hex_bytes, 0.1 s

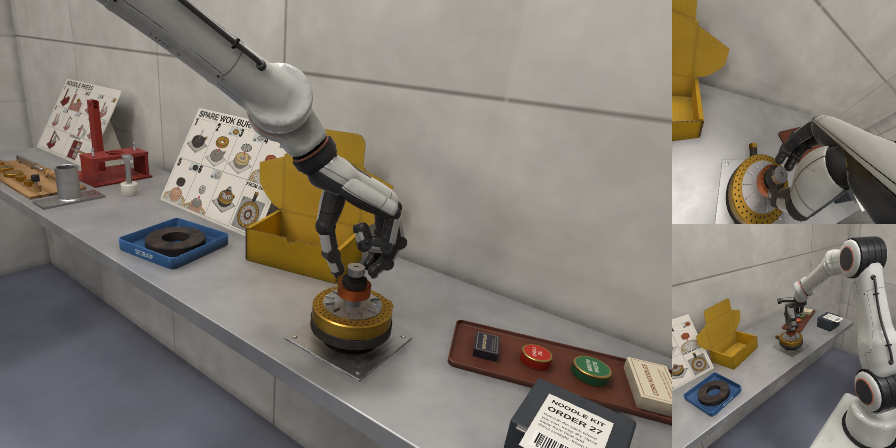R 55 339 708, 1 100 -1, 96 -1 28, 37, tips 21 38 176, 34 96 178, 9 96 178, -14 57 93, -31 56 85. Camera 1285, 3 36 93, 100 -7 0

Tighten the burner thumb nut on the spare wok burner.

7FC8028087F57FC74FBB0800800800800800800800800800800800800800800800
